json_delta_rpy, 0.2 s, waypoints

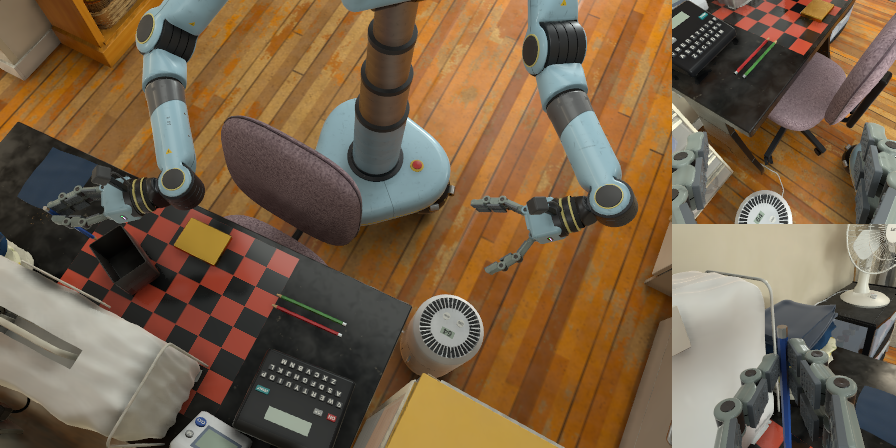R 351 -763 272, -10 -99 -13, -99 10 0, 6. L 587 -31 219, -17 -80 -57, -98 21 0, 104. Camera 851 -388 1153, -36 10 -93, 28 96 0

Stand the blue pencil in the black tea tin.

{"right": {"position": {"x": -0.3, "y": 0.0, "z": -26.0}, "grip": 0.00}, "left": {"position": {"x": 0.0, "y": 0.3, "z": -0.1}}}
